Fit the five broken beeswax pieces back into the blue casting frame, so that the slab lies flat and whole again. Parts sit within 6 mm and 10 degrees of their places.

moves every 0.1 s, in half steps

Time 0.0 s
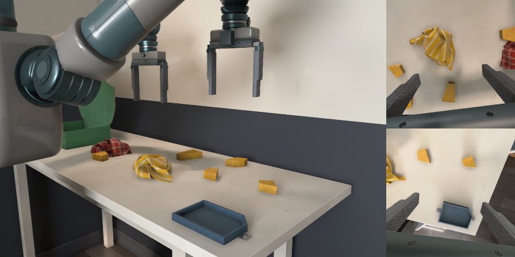C510 R528519472500600500579500438128e515441388 L461529541500600500421500561128e387470583

R496498499 L496498499
B499497495
B497488484
R499498497 B493476468
B489464453
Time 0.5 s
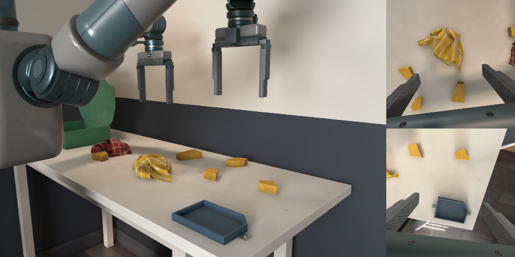C510 R532518459500600499575499434128e516441378 L469529532500600499425501566128e396470578

B485455440
B483449431
B482447426
B482447427
B483450432
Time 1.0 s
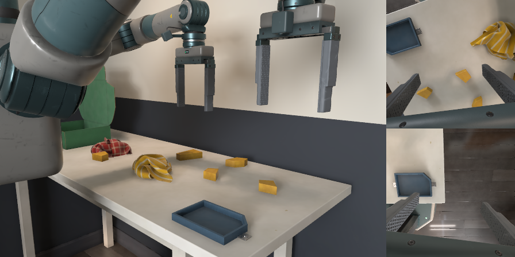C510 R546519394499600500556501417128e510441324 L503529480500600500444500583128e441470547

B485457440
B489466451
B493476466
B497488483
hold
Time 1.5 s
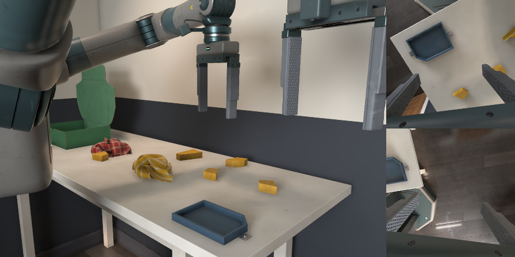C510 R546519361499600501545501411128e500440292 L515529452500600501455499589128e465470522

hold
hold
hold
R499500491
L499498497
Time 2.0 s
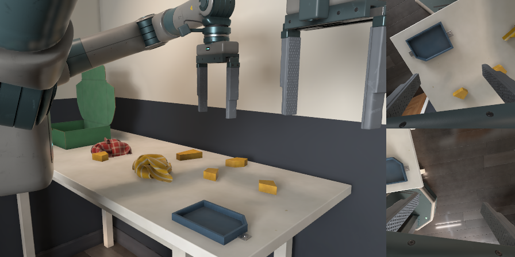C510 R546519362499600500545501411128e499441291 L515529453500600500455500589128e465470522

hold
hold
hold
hold
hold
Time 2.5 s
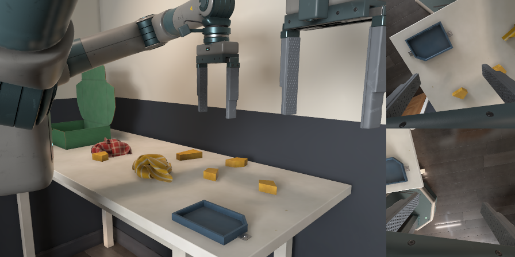C510 R546519362499600500545500411128e500441291 L515529453500600500454500589128e465470522

L497512518500490500460
L498530541500478500460
L496556574500464500460
L495574597500456500472
L495590616500452500500
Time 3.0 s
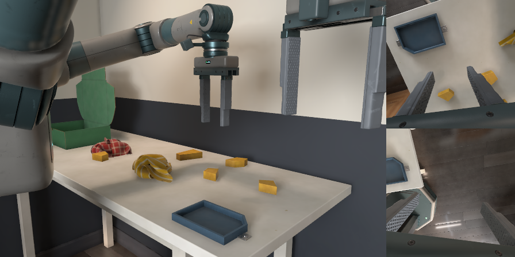C510 R546519362499600500545500411128e500441291 L514539465500600500437500578068e461475529

L495598622500450500500
L495604628501450498500e444562571
L495606628501452498500e442560566
L495608628501452498500
L497606625500450500500
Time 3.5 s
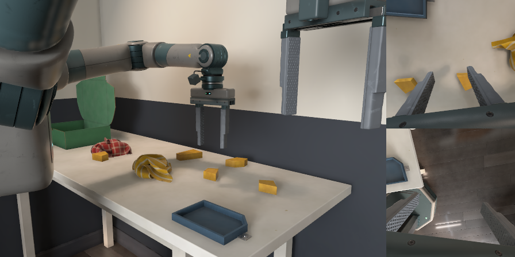C510 R546519362499600500545500411128e500441291 L514559489500600500416500554068e449488544

L496602614500452500500
L497592597503456499500
L497572570503464499500
L498552546503472499500
L497530522501482498500
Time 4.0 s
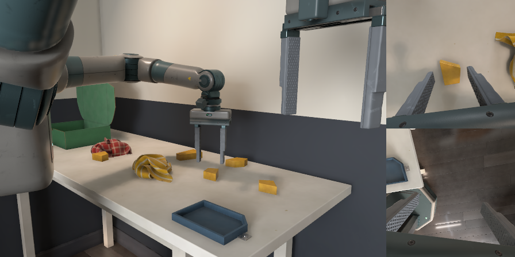C510 R546519362499600500545500411128e499441291 L514577508500600500404500526068e441498551

hold
L497502503
L497498501500500500500
hold
hold
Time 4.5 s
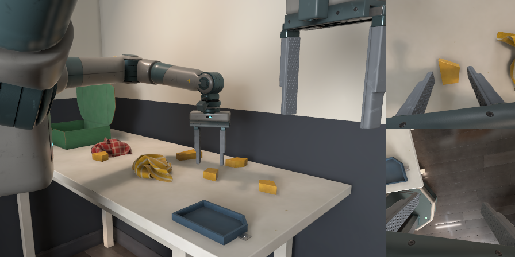C510 R546519362499600500545500411128e499441291 L514579509500600500403500523068e441499551

L500512500
L500528500
L500540500
L499540502
L497532501
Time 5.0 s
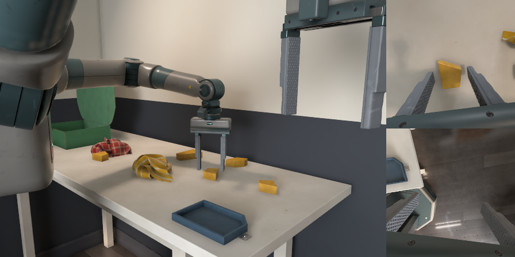C510 R546519362499600500545500411128e500441291 L514585509500600500403500523068e441502551

L496524499
L498512499
hold
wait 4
L496498501
L496496501
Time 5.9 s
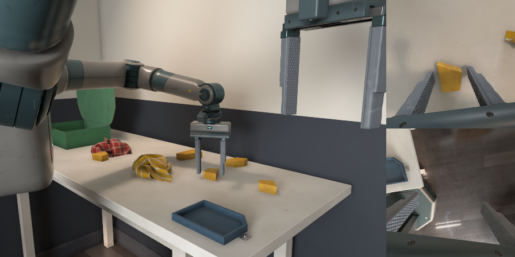C510 R546519362499600500545500411128e499441291 L514588509500600500403500523068e442504551

hold
hold
hold
L498498499500500500472
hold
hold
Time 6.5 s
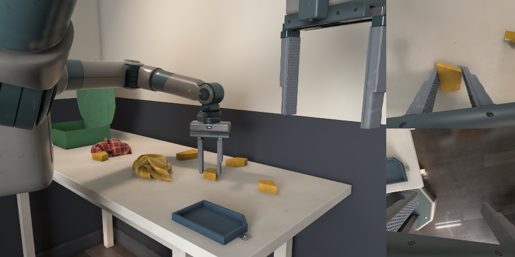C510 R546519362499600500545500411128e500441291 L514587509500600500403500523046e441504551

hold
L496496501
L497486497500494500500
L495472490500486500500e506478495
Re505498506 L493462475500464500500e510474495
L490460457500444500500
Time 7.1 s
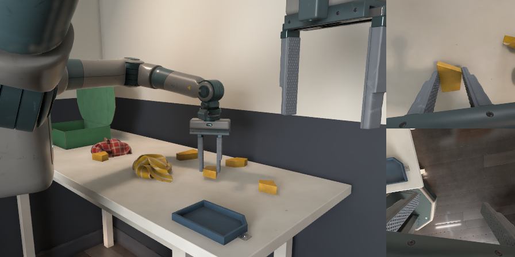C510 R546519362499600500545500411128e499442291 L514584508500600500401500515046e442502551

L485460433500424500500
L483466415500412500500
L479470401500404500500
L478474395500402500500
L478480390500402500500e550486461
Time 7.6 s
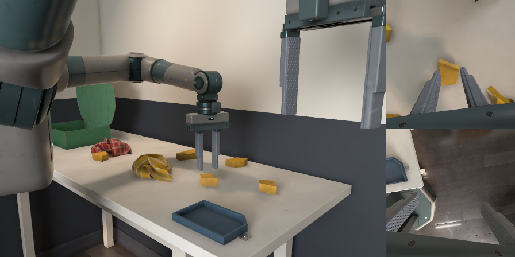C510 R546519362499600500545500411128e500441291 L511578493500600501408500461040e448498546

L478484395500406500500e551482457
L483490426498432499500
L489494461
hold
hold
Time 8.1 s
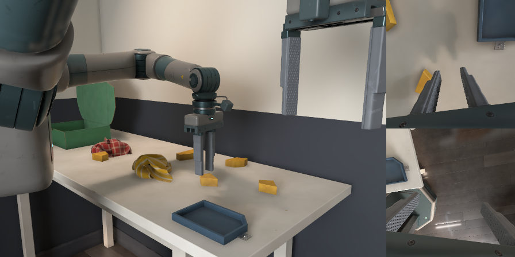C510 R546519362499600500545501411128e499441291 L508576476500600500438500421040e454495541

hold
hold
L500500513500512500528
L502502526500528500500
L507504552500546500500
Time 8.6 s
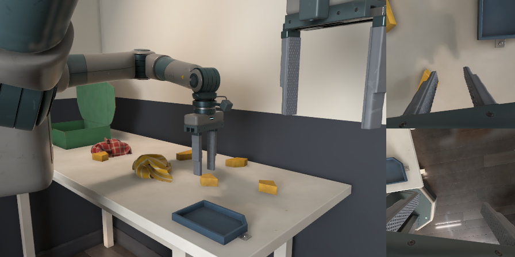C510 R546519362499600500545500411128e499441291 L508576477500600500436500423054e453495542

L509506572500560500500
L510510581500566500500
L510512576501564498500
L507512557501552498500
L504510535501538498500
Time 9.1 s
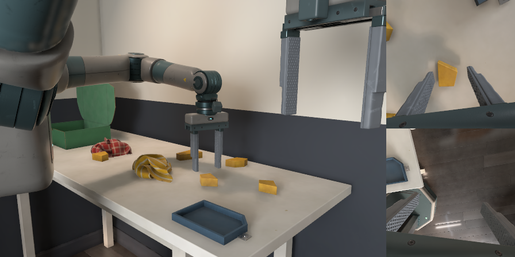C510 R546519362499600500545500411128e499441291 L511578492500600500408500460068e446498547

L501506517500522500500
hold
hold
hold
hold
L498512499
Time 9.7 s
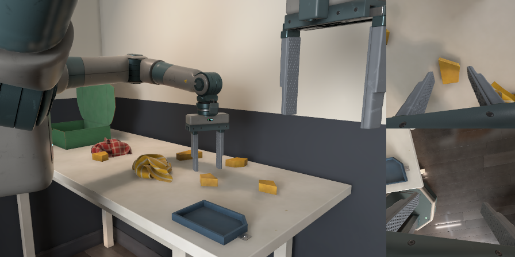C510 R546519362499600500545500411128e499441291 L511579494500600500405500469068e446499548

L499526497
L499538497503498499500
L498540499e511518493
L498532499
L497524501500500500500
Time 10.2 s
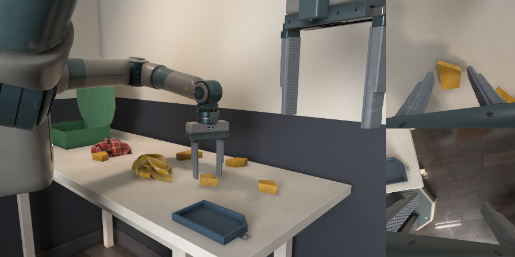C510 R546519362499600500545500411128e499441291 L511586494500600501405501468068e447502547

L498512499
hold
hold
hold
L497498501500500500472
hold
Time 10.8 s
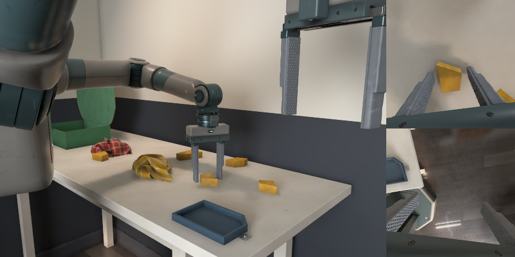C510 R546519362499600500545500411128e499441291 L511588494500600501405500468061e447503547

hold
hold
L498496499
L497484497500494500500
L495470490500484500500
L492458472501464498500
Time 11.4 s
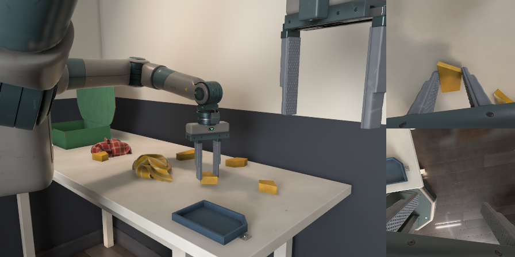C510 R546519362499600500545500411128e499441291 L511585493500600501407500463046e447502547

L488456452501444498500
L485460428500424500500
L482464409500410500500e542474465
L478470395500402500500
L476474388500400500500
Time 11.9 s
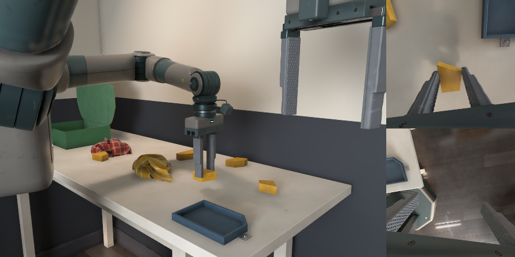C510 R546519362499600500545500411128e499441291 L508577476500600501443501418046e454497542

L475480385498400499500
L475484385498400499500
L475490385498400499500
L476494388500400500500
L476498390500400500500e558492428
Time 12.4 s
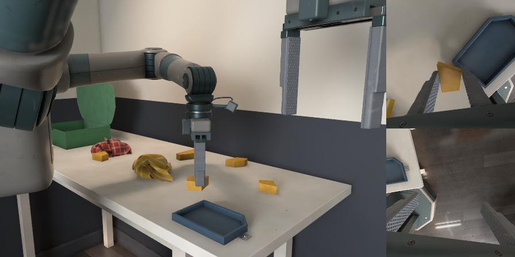C510 R546519362499600500545500411128e499441291 L503575452500600501511501401046e466495529

L478502397500402500500
L481506412499408497500
L484510432499420497500
L489512455498438499500
L491512474500456500500
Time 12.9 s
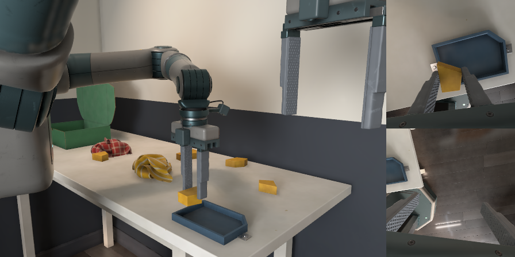C510 R546519362499600500545500411128e499441292 L500577436500600500565500424046e475495516

L495508488500476500500
hold
hold
hold
L498506499498498499500
L496516499
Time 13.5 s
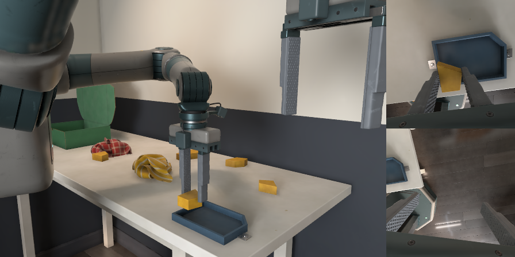C510 R546519362499600500545500411128e499441292 L500579435500600500571500429046e476496515

L496526499
L496530499
L498530499
L497526501
L497520503
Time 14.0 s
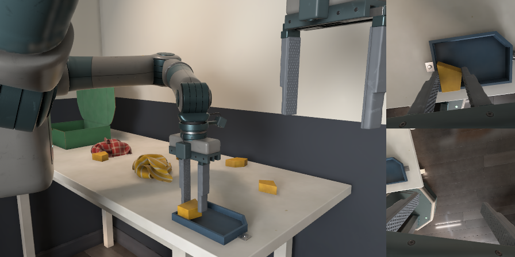C510 R546519362499600500545500411128e499441292 L500585435500600500571500429046e476500515

L495512503
L495506503
hold
L496502501
hold
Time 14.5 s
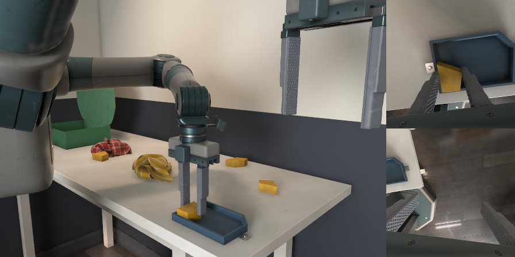C510 R546519362499600500545500411128e499441292 L500587435500600500571500429046e476501515

hold
hold
L497500501500500500510
L497500501500500500509
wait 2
L497490501
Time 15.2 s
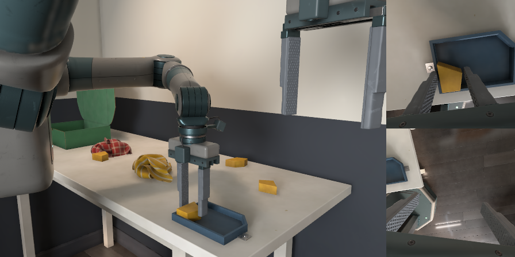C510 R546519362499600500545500411128e499441292 L500587435500600500571500429055e476502515

L497476501
L503464516498506499500
L514460542500518500500
L528464578500532500500
L541472611500540500500e448480572
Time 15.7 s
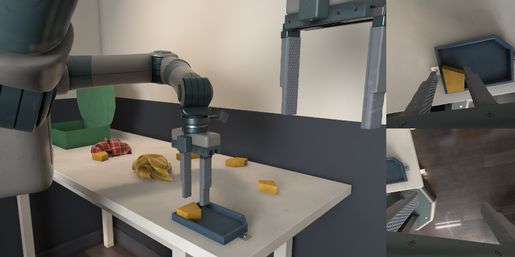C510 R546519362499600500545500411128e499441292 L502581441500600500565500424055e473498520

L550478635500544500520e436482583
L556482649500546500500
L557484654501544498500
L557486654501544498500
L557488654501542498500
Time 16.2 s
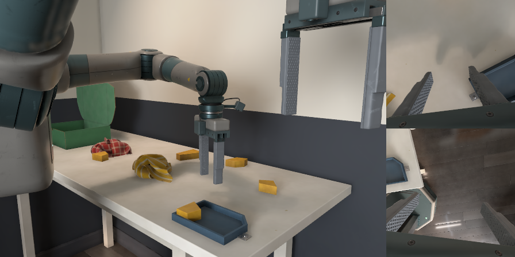C510 R546519362499600500545500411128e499441291 L513577471500600499537499407075e460496536

L559492655500542500500
L558494656500542500500
L558494656501542498500
L558494656501544498500
L559496655503544499500
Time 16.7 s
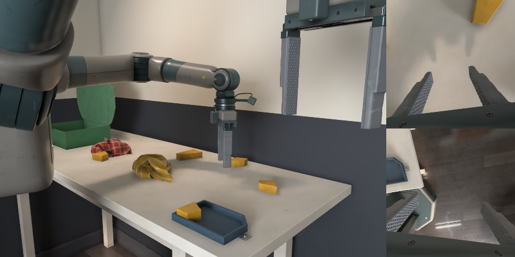C510 R546519362500600500545500411128e499441291 L525576500499600498511499401075e451498543

L556498656503546499500
L557502654503546499500
L555506645501546496500
L549508631503544497500
L541510605503540497500
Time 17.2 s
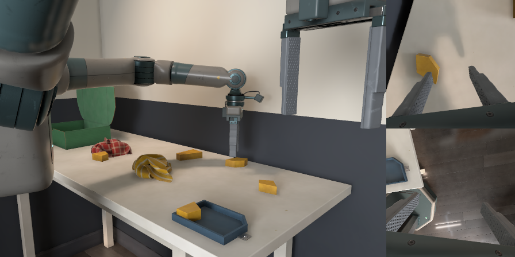C510 R546519362500600500545500411128e499441291 L538577535499600498475498403075e453502542

L527514573503534499500
L516512543503526499500
L509508519
hold
hold
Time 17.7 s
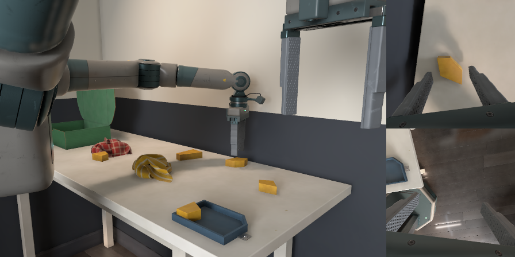C510 R546519362499600500545500411128e499441291 L542579545499600499459499409075e457504539

hold
L498512499
L497526497
L497538497
L497540497501500498500
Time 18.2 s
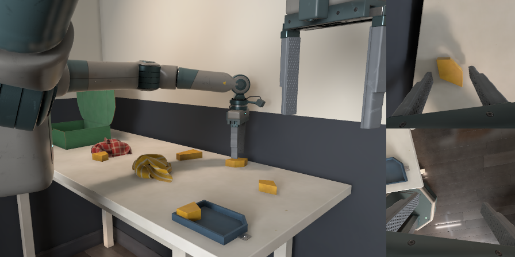C510 R546519362499600500545500411128e499441291 L542583544499600500459500409075e457506538

L498532499
L498522499
L497512501
hold
hold
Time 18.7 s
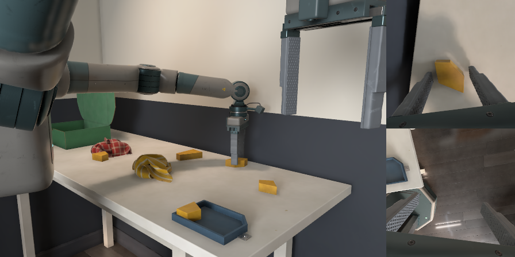C510 R546519362499600500545500411128e499441291 L542588544500600500459500409075e457509538

hold
L496498499500500500472
hold
hold
hold
L498496499500498500500
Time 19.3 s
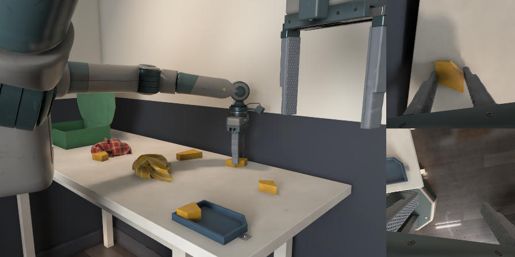C510 R546519362499600500545500411128e499441291 L542588544500600500459500409053e457509539

L496482492500494500500
L495468477500490500500
L490458446500478500500e496468507
L483456413500466500500
L477460378500456500500
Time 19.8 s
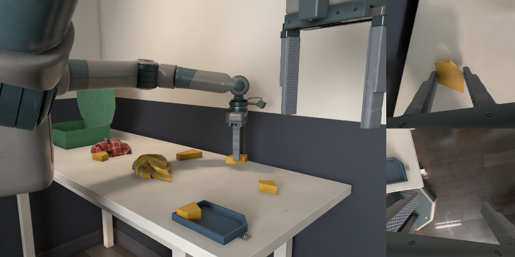C510 R546519362499600500545500411128e499441291 L541581535500600501472501404053e456504540

L472466355500452500500
L472472342497452501500
L471478338497452501500
L472482336497454501500
L470484334497454501500
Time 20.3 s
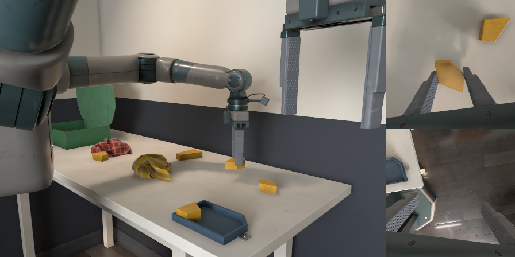C510 R546519362499600500545500411128e499441291 L536577502500600501506501400053e458499538

L470486335497456501500
L470488335497456501500
L472492336500456500500e556486436
L472494336500454500500e558488428
L472496336500454500500e561488419
